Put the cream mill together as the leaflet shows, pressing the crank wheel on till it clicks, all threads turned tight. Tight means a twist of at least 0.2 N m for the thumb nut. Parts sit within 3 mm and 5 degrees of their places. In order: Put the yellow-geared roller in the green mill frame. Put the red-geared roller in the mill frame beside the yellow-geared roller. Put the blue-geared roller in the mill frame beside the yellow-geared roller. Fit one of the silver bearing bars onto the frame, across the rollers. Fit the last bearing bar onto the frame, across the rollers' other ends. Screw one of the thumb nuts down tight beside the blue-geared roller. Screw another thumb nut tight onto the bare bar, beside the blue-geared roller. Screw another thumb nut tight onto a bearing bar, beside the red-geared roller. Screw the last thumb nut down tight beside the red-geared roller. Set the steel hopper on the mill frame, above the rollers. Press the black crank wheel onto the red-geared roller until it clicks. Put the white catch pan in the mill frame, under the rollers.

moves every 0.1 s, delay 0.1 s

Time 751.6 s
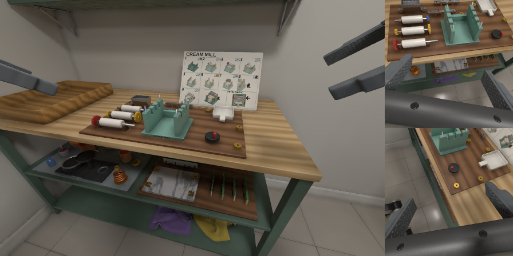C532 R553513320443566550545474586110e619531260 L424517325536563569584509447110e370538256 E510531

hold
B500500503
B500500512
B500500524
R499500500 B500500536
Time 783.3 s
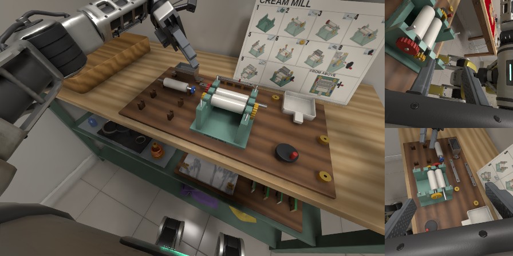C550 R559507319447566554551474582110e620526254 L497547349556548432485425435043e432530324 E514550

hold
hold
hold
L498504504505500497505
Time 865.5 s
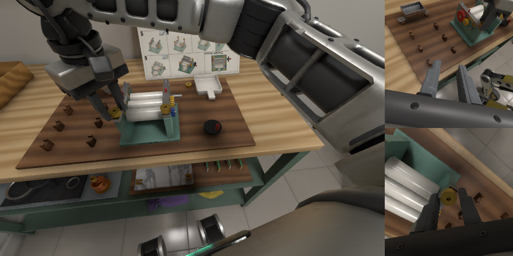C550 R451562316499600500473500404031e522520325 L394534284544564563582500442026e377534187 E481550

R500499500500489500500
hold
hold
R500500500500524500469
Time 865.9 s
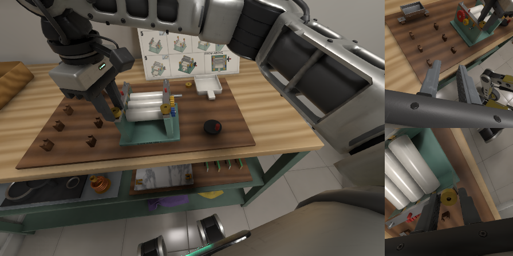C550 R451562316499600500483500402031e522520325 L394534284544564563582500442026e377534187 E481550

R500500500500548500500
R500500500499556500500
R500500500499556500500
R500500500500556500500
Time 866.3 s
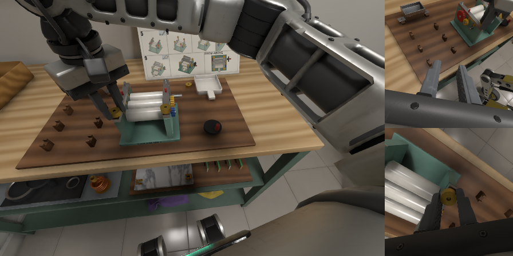C550 R451562316500600500418500443024e522519325 L394534284544564563582500442026e377534187 E481550

R500500499500556500500
R499500499499556500500
R499500499499556500500
R499500499500556500500e501493499
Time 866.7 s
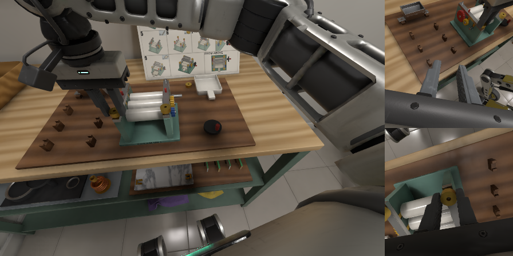C550 R451562316500600500401500514024e522518325 L394534284544564563582500442026e377534187 E481550

R499500499500557500500
R499500499500557500500
R499500499499556500500
R499500499499556501500
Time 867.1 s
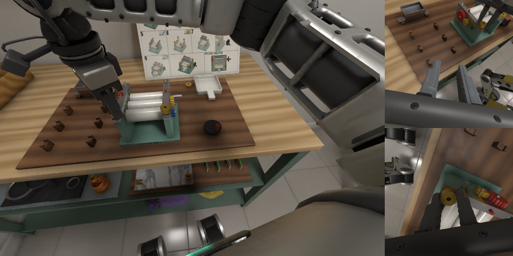C550 R451562316500600500446500584024e522515324 L394534284544564563582500442026e377534187 E481550

R499500500500556501500
R499500500500556500500
R499500500500556500500
R499500500500556500500
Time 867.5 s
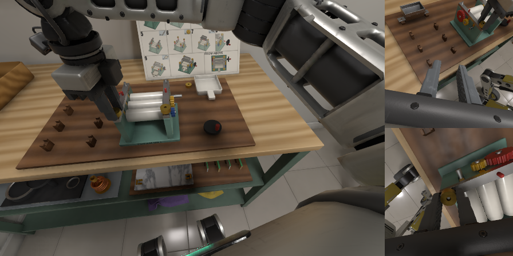C550 R451562316500600500529500596024e523513324 L394534284544564563582500442026e377534187 E481550

R499500500500557500500
R499500500500557500500
R499500500500556500500e501490497
R499500500500556500500
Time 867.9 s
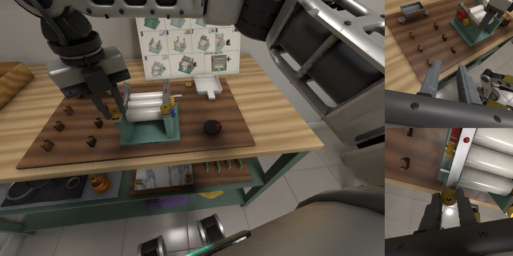C550 R451562316500600500591500541023e523510323 L394534284544564563582500442026e377534187 E481550

R499500500500556500500
R499500500500557501500
R499500500500554501500
R499500500499535500500
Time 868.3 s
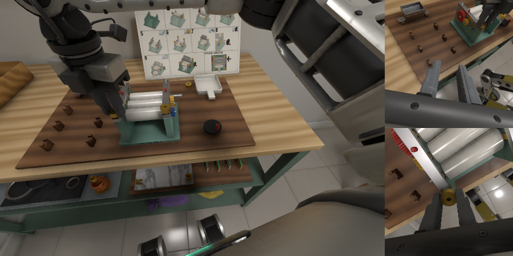C550 R451562316499600500592501460023e523506322 L394534284544564563582500442026e377534187 E481550

hold
hold
hold
R500500501500502501510
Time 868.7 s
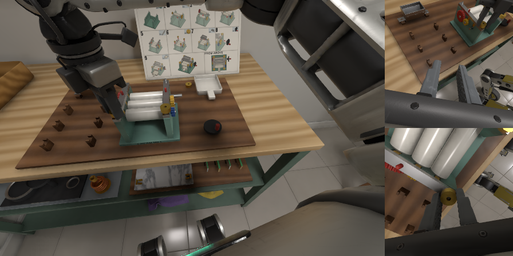C550 R451562316500600499582500443024e523506322 L394534284544564563582500442026e377534187 E481550

R500500501500502501508
R500500500
hold
R500497500
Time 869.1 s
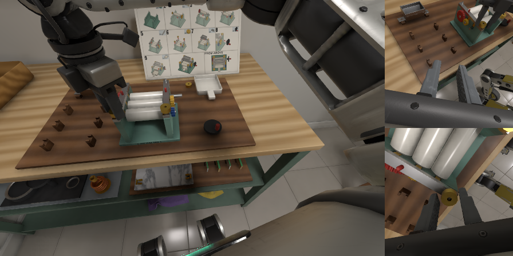C550 R451562316499600499581501441032e524506322 L394534284545564563582500442026e377534187 E481550

R500491500
R503485504500496499500
R507480511500491499500
R513482522500483500500
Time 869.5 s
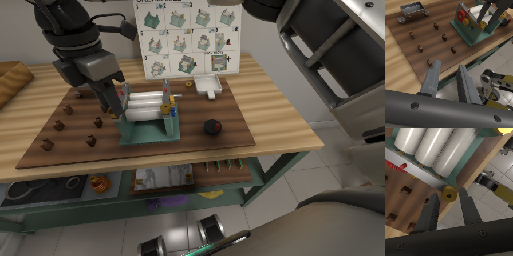C550 R452557317500600499583500445032e525503322 L394534284545564563582500442026e377534187 E481550

R520488533500474500500
R525495540500469500500
R527499544500466500500
R528501545500464500500
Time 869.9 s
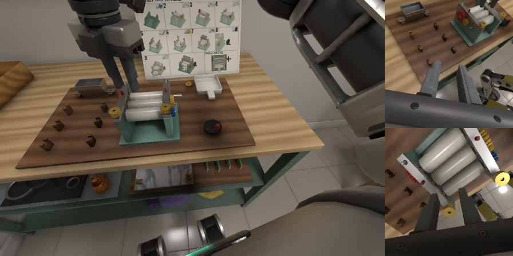C550 R461552333500600499598500482032e534506325 L394534284545564563582500442026e377534187 E481550

R528502545501464500500
R528503545501464500500
R528504545500464500500
R527510543500466500500
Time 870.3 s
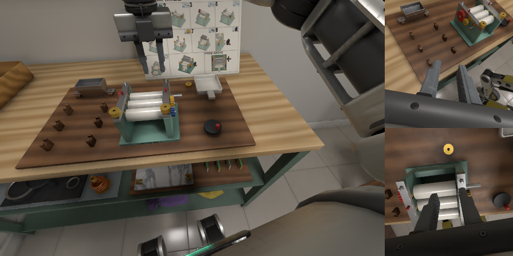C550 R475554356500600499591501542032e540510328 L394534284544564563582500442026e377534187 E481550

R525517541501468500500
R522525537501470500500
R520533533501473500500
R518537530501476500500
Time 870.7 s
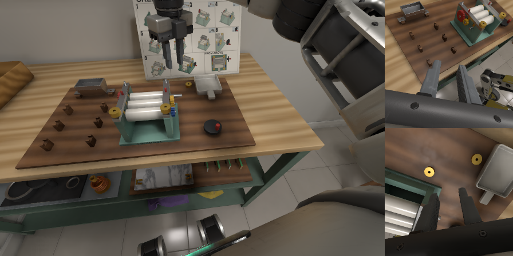C550 R484562371500600499567500574032e542517329 L394534284544564563582500442026e377534187 E481550

R516537527500478500500
R513531521500482500500
R509522515501488500500
R505512509501493500500
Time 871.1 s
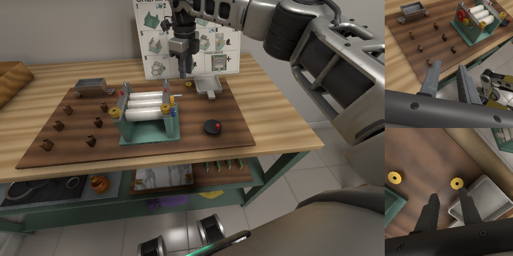C550 R490577381500600499542501591032e540524330 L394534284544564563582500442026e377534187 E481550

R502505503
R500501501
hold
hold
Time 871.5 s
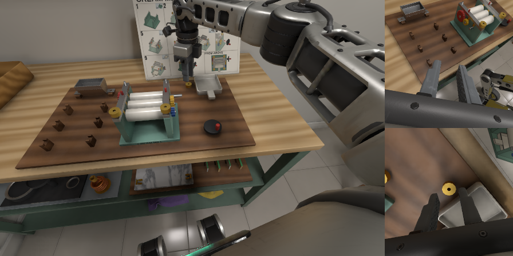C550 R491579383501600500538500592032e540525330 L394534284544564563582500442026e377534187 E481550

R500505500
R500511500
R500516500
R500517500
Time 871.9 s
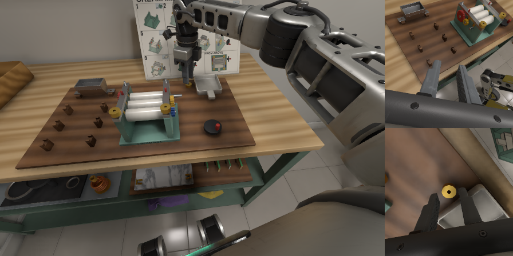C550 R491584383501600500538500592032e540527330 L394534284544564563582500442026e377534187 E481550

R500514500500500501500
R500509500
hold
hold
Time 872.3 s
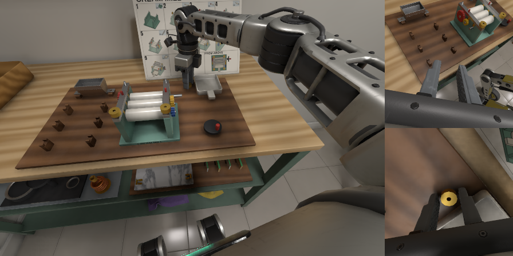C550 R491588383500600500538500592032e540529330 L394534284544564563582500442026e377534187 E481550

R500500500500500500468
hold
hold
hold
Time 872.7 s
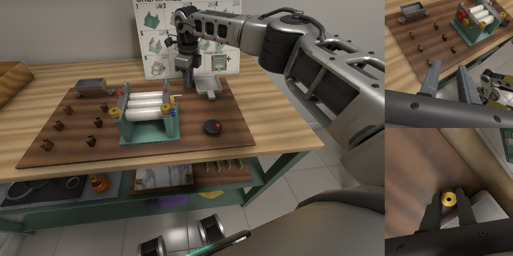C550 R491588383500600500538500592022e540529330 L394534284544564563582500442026e377534187 E481550

hold
hold
R500495500
R500490499
R497482497500496500500
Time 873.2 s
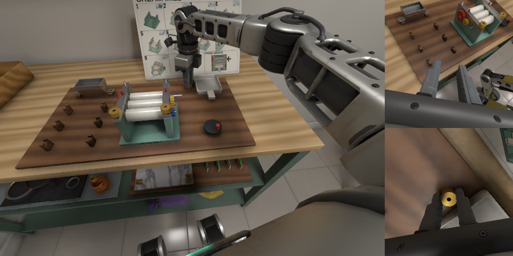C550 R491586383500600500538500592022e540528330 L394534284545564563582500442026e377534187 E481550

R492474494500491500500
R484470487500483500500
R477469481500475500500
R472468478500469500500
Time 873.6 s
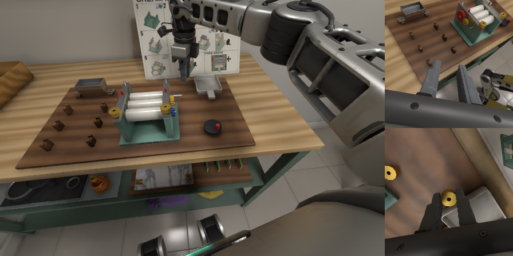C550 R486575379500600500519500598022e539522330 L394534284544564563582500442026e377534187 E481550

R469468475500466500500
R468470474500465500500
R467471474500464500500
R466476472500463500500
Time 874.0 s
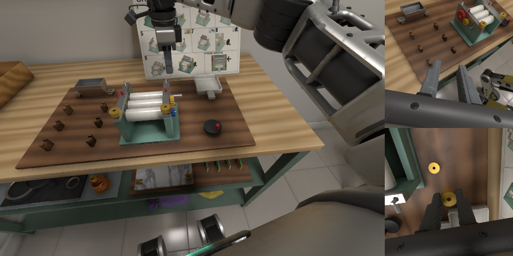C550 R472561368500600500467500595022e531516327 L394534284544564563582500442026e377534187 E481550

R465481471500462500500
R464487471500461500500
R464492472500461500500
R469499475500465500500
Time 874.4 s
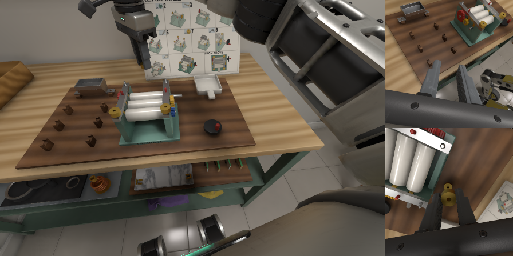C550 R455553353500600500416500554022e519512322 L394534284544564563582500442026e377534187 E481550

R475504480500472500500
R484506488500482500500
R492506494500491500500
R497504498
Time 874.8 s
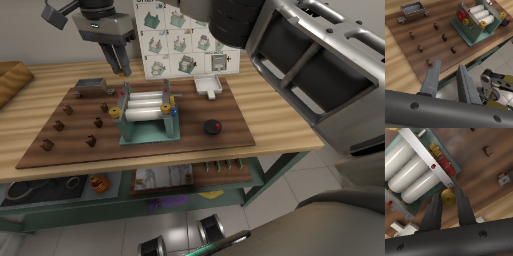C550 R448555347500600500404500527022e513513320 L394534284545564563582500442026e377534187 E481550

R499502499
hold
hold
R501505501
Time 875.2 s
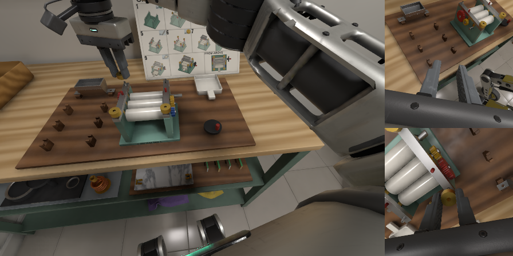C550 R447556346500600500403500526022e513514320 L394534284544564563582500442026e377534187 E481550

R501511501
R500513501499500500500
R500511500
R500506500
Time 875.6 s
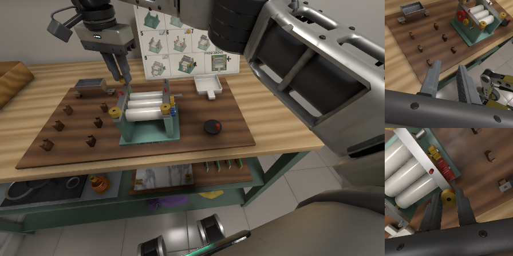C550 R447560347500600499403500526022e514516320 L394534284544564563582500442026e377534187 E481550

R500502500
hold
hold
R500502500500524500500
R500502500500549500500
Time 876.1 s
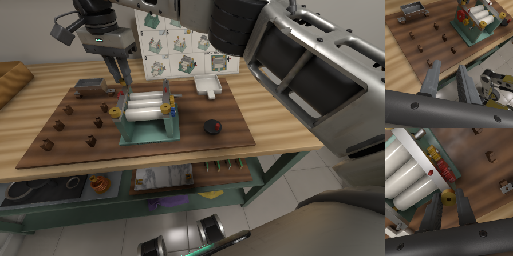C550 R447561347500600499405500531022e514516321 L394534284544564563582500442026e377534187 E481550

R500502500500558500500
R500502500500559500500
R500502500500559500500
R501502500500559499500
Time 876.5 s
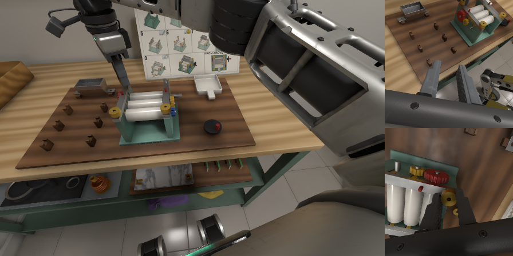C550 R447561347499600500462500592022e514516321 L394534284544564563582500442026e377534187 E481550

R501502500500559499500
R501502500500558500500
R501502500500558500500e501494500
R501502499500559499500
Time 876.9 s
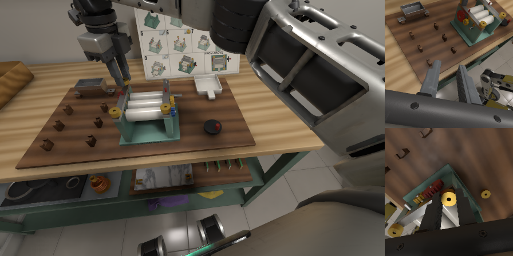C550 R447561347499600500557500582022e514514321 L394534284544564563582500442026e377534187 E481550

R501502499500559499500
R500502499499559500500
R500501499499559500500
R500501499499559499500
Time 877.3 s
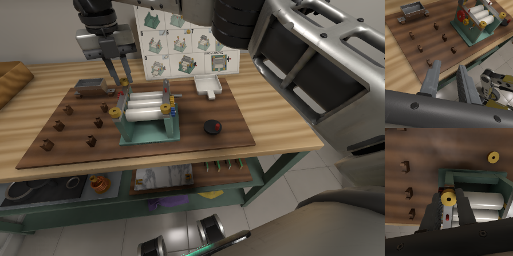C550 R447561347500600501598500519022e514513320 L394534284544564563582500442026e377534187 E481550

R500501499500559500500
R500501499500558500500
R500501499499558500500
R500501499500558500500
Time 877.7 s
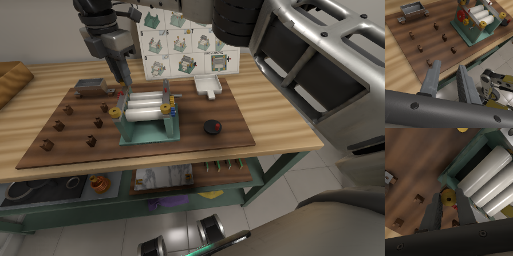C550 R447561347500600501576500435022e514512320 L394534284544564563582500442026e377534187 E481550

R500501499500558500500
R500501499499554500500
R500501499499534500500
R499501500500508500510
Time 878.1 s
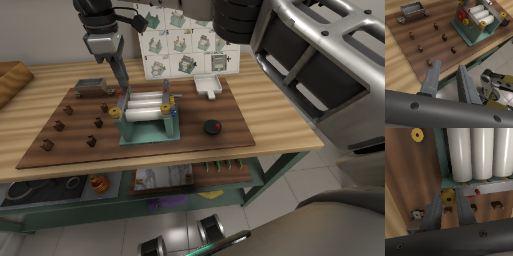C550 R447561347500600500505500400022e514511319 L394534284544564563582500442026e377534187 E481550

R499501500500477500509
R500500500499454500500
R501500500499445500500
R500500500500443500500
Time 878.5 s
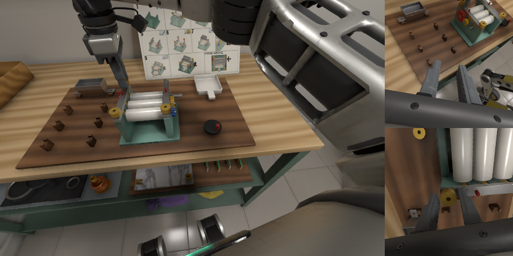C550 R447561347500600500546500411031e514512320 L394534284544564563582500442026e377534187 E481550

R500500500500442500500
R500500500500442500500
R500500501500443500500
R500500501500443500500
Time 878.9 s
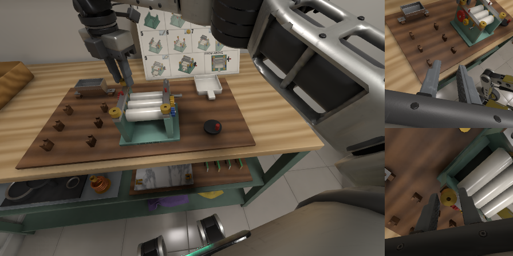C550 R447561347501600500598499479031e514513320 L394534284544564563582500442026e377534187 E481550

R500500500500442501500
R500500500500442501500
R500500500500443500500
R500500500500443500500
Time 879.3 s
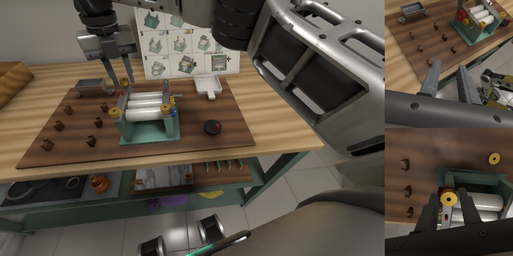C550 R447561347500600500571500570031e514514320 L394534284544564563582500442026e377534187 E481550

R500500500500443500500
R500500501500443500500
R500500500500442500500
R500500500500442500500
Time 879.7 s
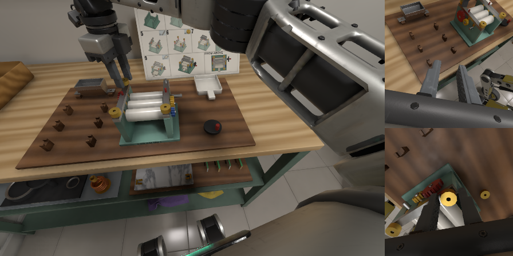C550 R447561347500600500503500600031e514515320 L394534284544564563582500442026e377534187 E481550

R500500500500443500500
R500500500500443500500
R500500500500442500500
R500500500500443500500
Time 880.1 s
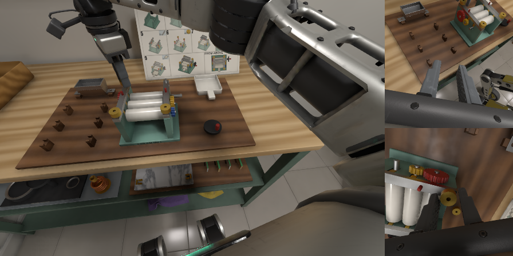C550 R447561347500600500418500557031e514516321 L394534284544564563582500442026e377534187 E481550

R500500500500443500500
R500500500500442500500
R500500500500442500500
R500500500500447500500
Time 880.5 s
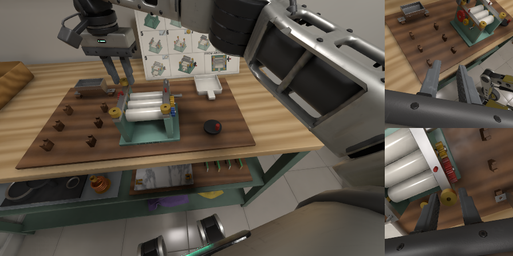C550 R447561347500600500404500473031e514517321 L394534284544564563582500442026e377534187 E481550

R500500500500467500500
hold
hold
hold
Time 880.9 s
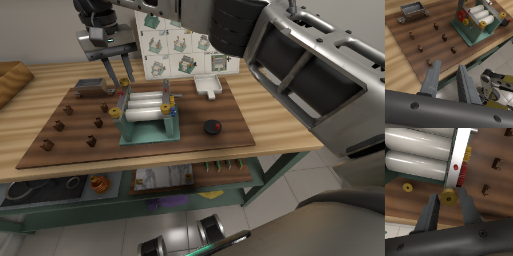C550 R447561347500600500415500447031e514517321 L394534284544564563582500442026e377534187 E481550

R500500501500524500469
R500500500500549500500
R500500500500557500500
R500500500500557500500
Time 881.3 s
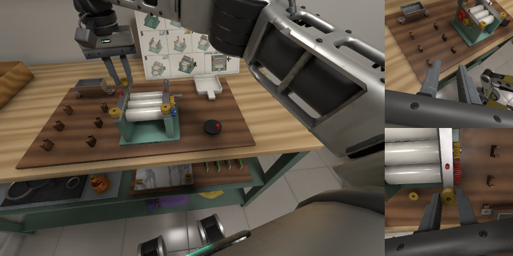C550 R447561347500600500400500502024e514516321 L394534284544564563582500442026e377534187 E481550

R500500500500557500500
R500500500500558500500
R500500500500558500500
R500500501500557500500
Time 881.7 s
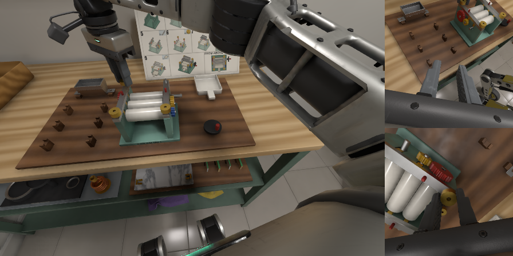C550 R447561347500600500438500578024e514516321 L394534284544564563582500442026e377534187 E481550

R499500501500557500500
R499500501500558500500
R499500501500558500500
R499500501500557500500
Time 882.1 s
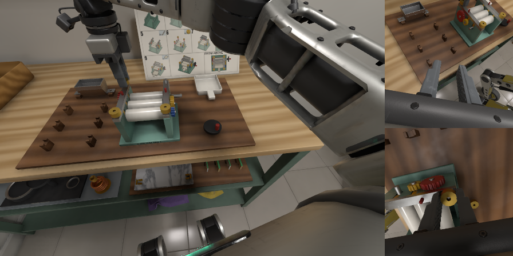C550 R447561347500600500509500600024e514515321 L394534284544564563582500442026e377534187 E481550

R499500501500557500500
R499500501500558500500
R499500501500558500500
R500500501500558500500
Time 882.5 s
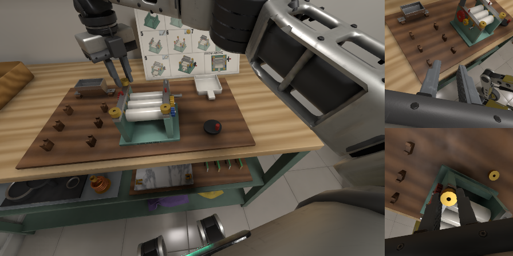C550 R447561347500600500588500547024e514515320 L394534284544564563582500442026e377534187 E481550

R500500501501558500500
R500500501501557500500
R500500501500557500500e500493498
R500500501500558500500
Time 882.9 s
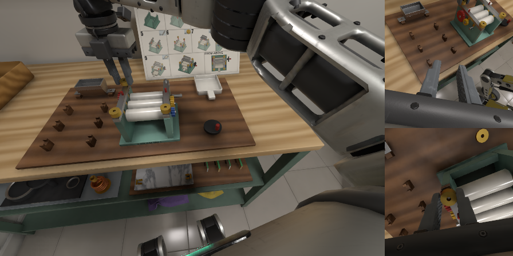C550 R447561347500600500593500462024e514513320 L394534284544564563582500442026e377534187 E481550

R500500501500558500500
R500500501500557499500
R500500501500557499500
R500500501500554500500
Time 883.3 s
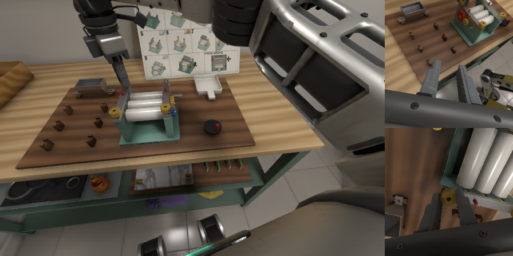C550 R447561347500600500541500409024e514512319 L394534284544564563582500442026e377534187 E481550

R500500501500534500500
R500500501500507500510
R500500501500477500507
R500501500500454500500
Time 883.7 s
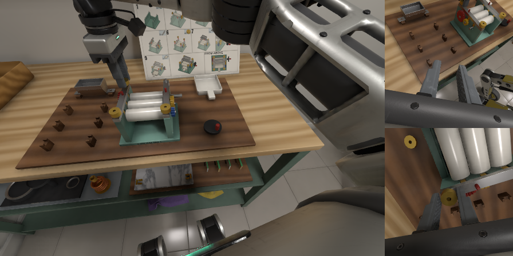C550 R447561347500600500516500401032e514511319 L394534284544564563582500442026e377534187 E481550

R500501499500444500500
R500500499500443500500
R500500500500443500500
R500500500500442500500
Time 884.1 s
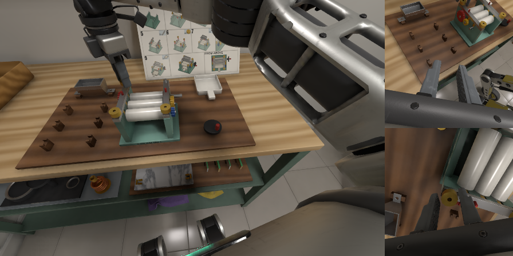C550 R447562347500600500579500439031e514513320 L394534284544564563582500442026e377534187 E481550

R500500500500442500500
R500500500500443500500
R500500500500443500500
R500500500500442500500
